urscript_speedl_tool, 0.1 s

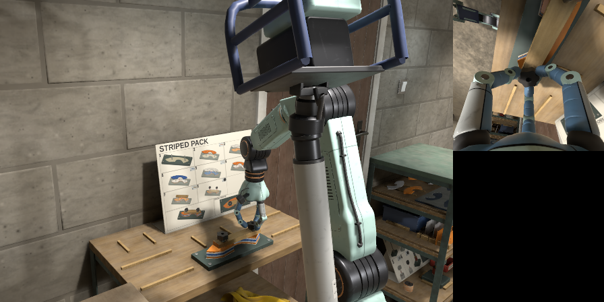R 96 558 1128, 1 100 -1, -51 1 86, 29, tips 0 -22 145, 20 10 146, -18 12 146. Base. Camera 1480, 1 27 96, 100 -2 0

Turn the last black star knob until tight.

speedl(in_tool([0.000, 0.000, 0.000, 0.01, 0.02, 2.12]), a=5)
rq_move(230)
set_thumb([0.000, 0.000, 0.000])
set_index([0.000, 0.000, 0.000])
set_middle([0.000, 0.000, 0.000])
set_base([0.000, 0.000, 0.00])
